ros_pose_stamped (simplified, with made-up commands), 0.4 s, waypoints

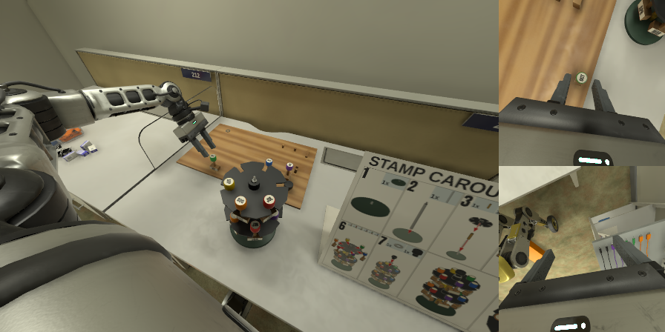R 57 -572 282, 0 0 -100, 0 -100 0, 110. L 432 413 102, 10 -47 -88, -98 -21 0, 40. Base. Head 31 45. Camera 110 43 481, 61 37 -70, 52 -85 0
right_pose: {position: {x: 0.0571, y: -0.5716, z: 0.2821}, orientation: {x: -1.000, y: 0.000, z: 0.000, w: 0.000}}
right_gripper: {position: 0.1100}
left_pose: {position: {x: 0.4322, y: 0.4126, z: 0.1021}, orientation: {x: 0.755, y: -0.607, z: 0.194, w: 0.156}}
left_gripper: {position: 0.0405}
base: {forward: 0.0000, left: 0.0000, turn_left: 0.000}
head: {pan: 0.549, tilt: 0.779}

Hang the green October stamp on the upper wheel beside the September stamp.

left_pose: {position: {x: 0.4341, y: 0.4025, z: 0.0771}, orientation: {x: 0.755, y: -0.606, z: 0.195, w: 0.155}}
head: {pan: 0.547, tilt: 0.779}
